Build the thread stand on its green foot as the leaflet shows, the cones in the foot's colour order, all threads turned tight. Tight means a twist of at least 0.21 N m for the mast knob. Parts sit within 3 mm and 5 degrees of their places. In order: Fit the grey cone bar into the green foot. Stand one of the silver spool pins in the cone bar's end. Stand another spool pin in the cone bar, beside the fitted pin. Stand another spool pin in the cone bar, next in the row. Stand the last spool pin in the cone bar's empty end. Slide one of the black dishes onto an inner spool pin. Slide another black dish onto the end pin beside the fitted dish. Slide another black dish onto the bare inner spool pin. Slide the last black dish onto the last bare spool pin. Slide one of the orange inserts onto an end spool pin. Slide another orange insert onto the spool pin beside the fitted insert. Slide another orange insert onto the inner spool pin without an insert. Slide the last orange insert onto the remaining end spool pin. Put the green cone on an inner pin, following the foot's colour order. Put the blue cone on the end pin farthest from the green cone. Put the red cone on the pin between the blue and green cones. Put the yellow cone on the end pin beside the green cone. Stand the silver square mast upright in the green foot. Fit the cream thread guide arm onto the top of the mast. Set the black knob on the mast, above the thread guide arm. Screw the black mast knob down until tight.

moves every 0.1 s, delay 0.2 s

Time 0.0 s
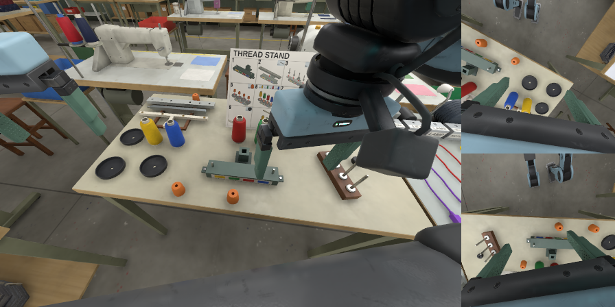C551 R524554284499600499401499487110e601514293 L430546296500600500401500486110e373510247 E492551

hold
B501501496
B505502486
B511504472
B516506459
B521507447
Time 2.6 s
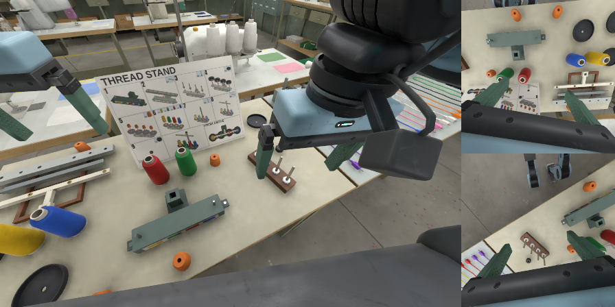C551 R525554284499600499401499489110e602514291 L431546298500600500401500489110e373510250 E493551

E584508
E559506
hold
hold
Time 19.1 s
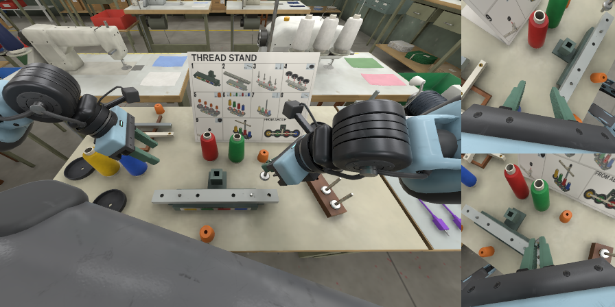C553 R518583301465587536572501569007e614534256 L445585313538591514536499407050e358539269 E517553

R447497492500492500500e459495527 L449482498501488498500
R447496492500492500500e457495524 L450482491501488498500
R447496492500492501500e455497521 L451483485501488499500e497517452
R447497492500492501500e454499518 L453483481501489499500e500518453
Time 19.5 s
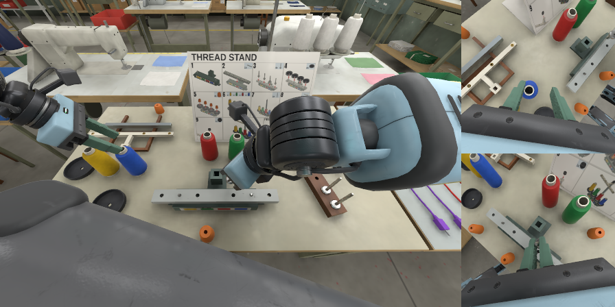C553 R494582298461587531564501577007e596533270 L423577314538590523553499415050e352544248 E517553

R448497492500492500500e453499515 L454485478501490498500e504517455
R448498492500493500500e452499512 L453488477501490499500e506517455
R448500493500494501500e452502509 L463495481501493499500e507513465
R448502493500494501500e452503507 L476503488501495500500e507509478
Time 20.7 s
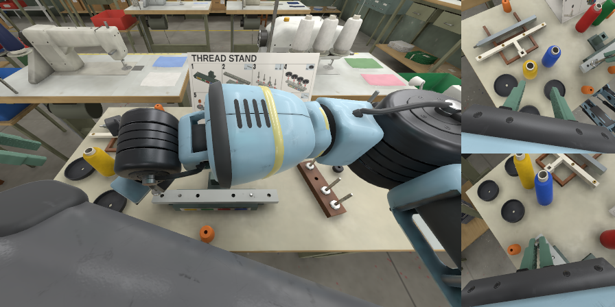C553 R449584291454586521546502589007e552536281 L392570301534588534571500429050e354555215 E517553

R501504500
R500509499
R500513500
R500512500
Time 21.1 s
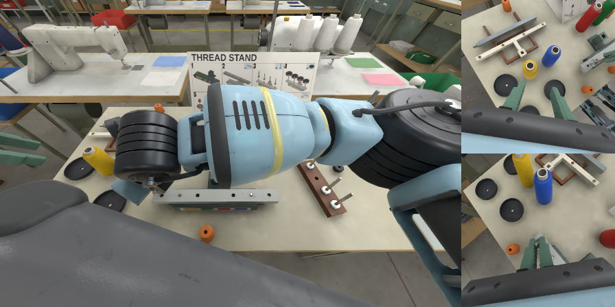C553 R449585291455587522546501589007e552536281 L392570301534588534571500429050e354555215 E517553

R500509500
R500507500
R500507500
R500505499
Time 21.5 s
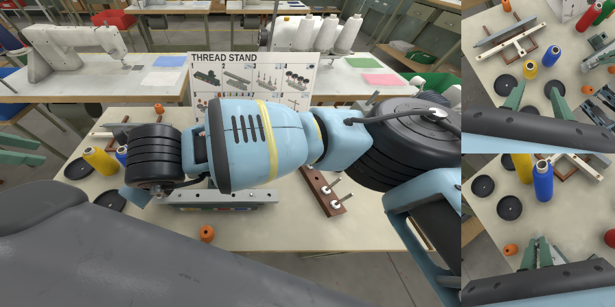C553 R449590291455587522546501589007e552539281 L392570301534588534571500429050e354555215 E517553

hold
hold
hold
R500501500500500499521
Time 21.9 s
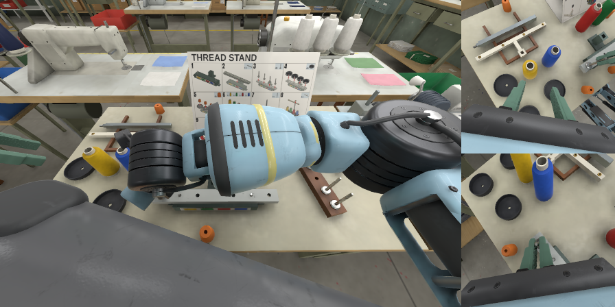C553 R449592290455586522546501589007e552540281 L392570301534588534571500429050e354555215 E517553

hold
hold
hold
R500496500
R500485500
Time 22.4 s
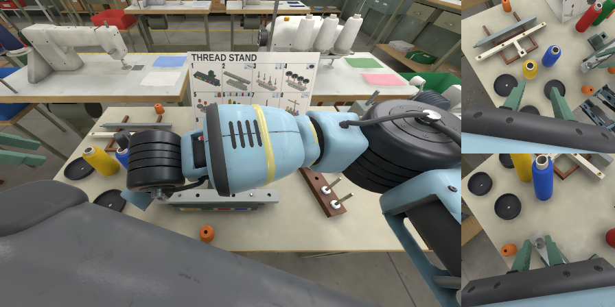C553 R449592290456587523546500589028e551540281 L392570301534588534571500429050e354555215 E517553

R503472501
R512460503
R522457506
R535464509500501500500
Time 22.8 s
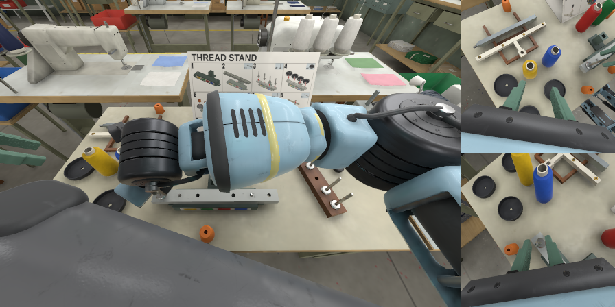C553 R449585291456587523546500589028e552536281 L392570301534588534571500429050e354555215 E517553

R545476511
R551489512
R554498513
R554503513e551506486
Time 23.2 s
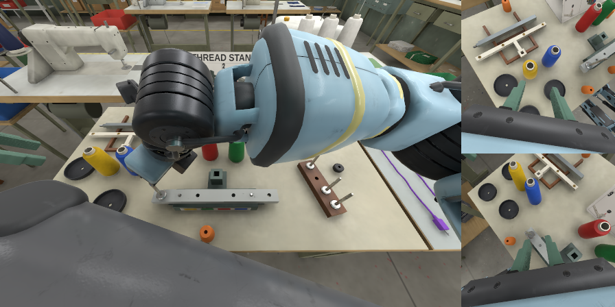C553 R464570294456587523547500588028e566530280 L392570301534588534571500429050e354555215 E517553

R553506513500501500500e548506483
R554507513
R553507513
R553507513
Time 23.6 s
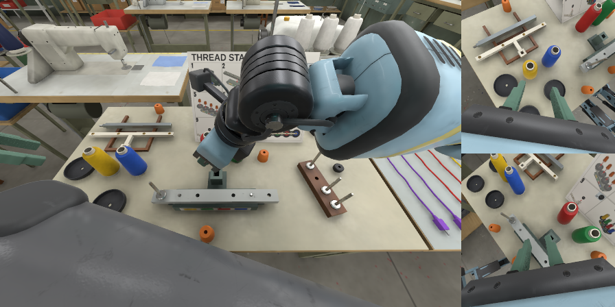C553 R490571301456586524548501588028e593533271 L392570301534588534571500429050e354555215 E517553

R553507513
R553506513
R553506513500501500500
R554507513e529505471
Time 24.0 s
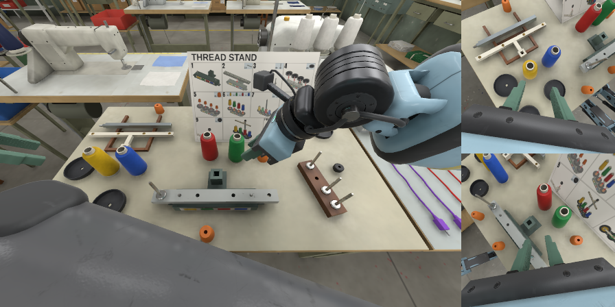C553 R511573306455586524548501588028e607538263 L392570301534588534571500429050e354555215 E517553

R554507513500501499500
R553507513
R553509513
R553511513
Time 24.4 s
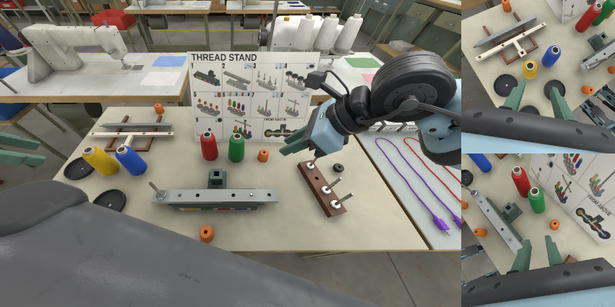C553 R535576312456586524549500587028e619541250 L392570301534588534571500429050e354555215 E517553

R549513512500501500500
R535515509
R521514505
R509508503
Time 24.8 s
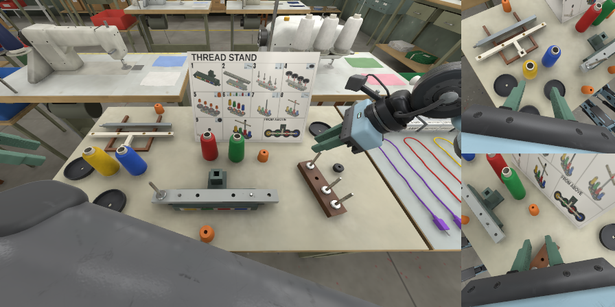C553 R557580318456586525549500587028e626544241 L392570301534588534571500429050e354555215 E517553

hold
hold
hold
hold
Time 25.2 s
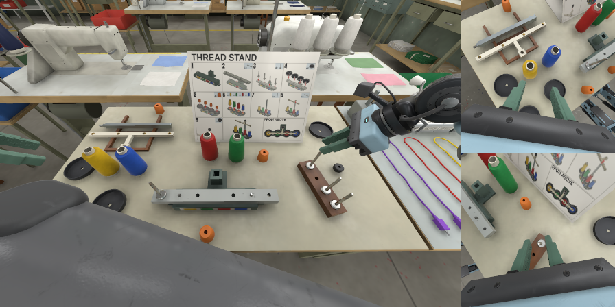C553 R563584319456586525550500587028e627546239 L392570301534588534571500429050e354555215 E517553

R499507499
R499516499
R499525499e501507497
R499529500
R500522500
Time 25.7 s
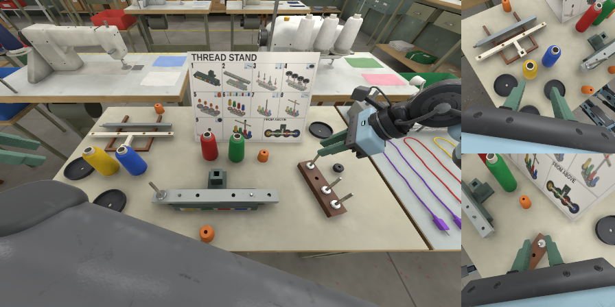C553 R563588319456586525550500587028e627548239 L392570301534588534571500429050e354555215 E517553

R500511500
R500504500
R500501500
hold
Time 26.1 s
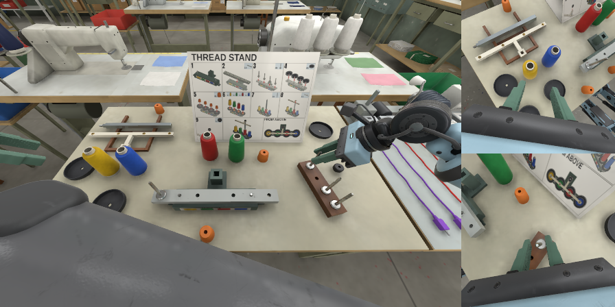C553 R563597319456586525550500587028e627551238 L392570301534588534571500429050e354555215 E517553

hold
R500500500500500500472
hold
hold
hold
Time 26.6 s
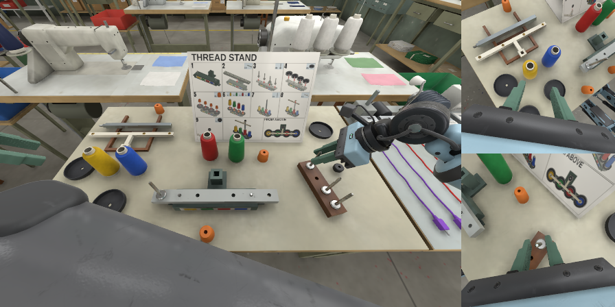C553 R563597319456586525550500587025e627551238 L392570301534588534571500429050e354555215 E517553

hold
hold
R500494500
R500483500
R492475498
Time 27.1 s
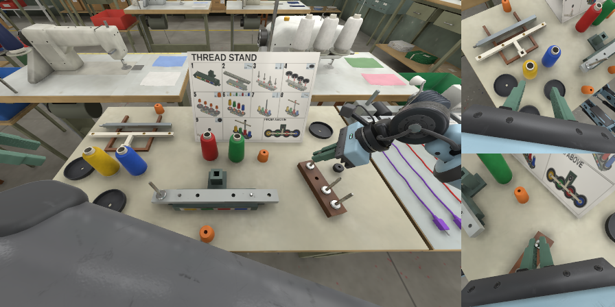C553 R563597319456586525550500587008e627551238 L392570301534588534571500429050e354555215 E517553

R478475493
R464479489500499500500
R455486487
R451491485e488493519
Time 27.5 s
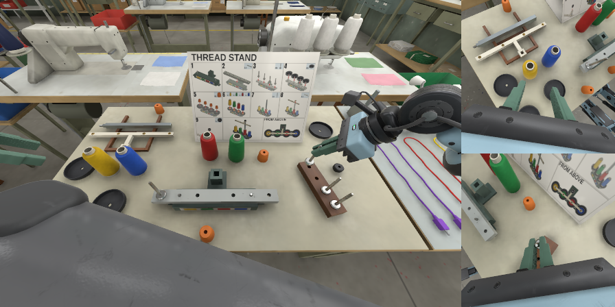C553 R556587317456586525550500587008e626548240 L392570301534588534571500429050e354555215 E517553

R450494484500499501500e485493521
R449495485
R449496485
R449496484500499500500
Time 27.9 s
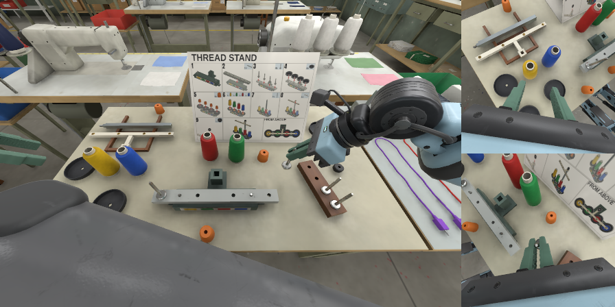C553 R535583310456586524548500588008e621545248 L392570301534588534571500429050e354556215 E517553

R449496484
R450496485e469493528
R450496485e466492527
R450496485499499500500e463494526
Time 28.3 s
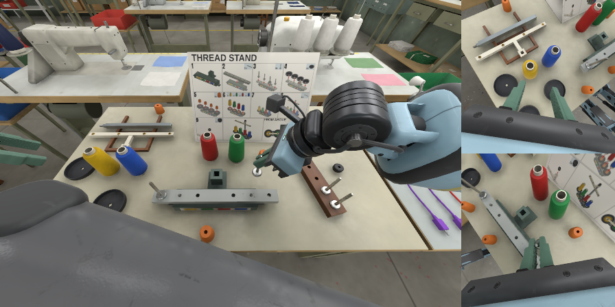C553 R512582303455586524547500588008e610544260 L392570301534588534571500429050e354555215 E517553

R449497484e459495525
R450500484500499501500e457496522
R449501485
R458505488
